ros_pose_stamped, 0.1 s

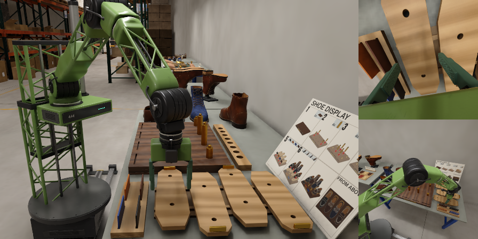R 989 -318 54, 0 0 -100, 80 60 0, 95. Base. Camera 1383 -893 467, -51 81 -29, 84 54 1
pose: {position: {x: 0.9893, y: -0.3177, z: 0.0542}, orientation: {x: -0.447, y: -0.895, z: -0.001, w: 0.001}}
gripper: {position: 0.0955}
base: {forward: 0.0000, left: 0.0000, turn_left: 0.000}

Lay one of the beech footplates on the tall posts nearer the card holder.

pose: {position: {x: 0.9890, y: -0.3176, z: 0.0390}, orientation: {x: -0.447, y: -0.894, z: -0.001, w: 0.002}}
base: {forward: 0.0000, left: -0.0001, turn_left: 0.000}
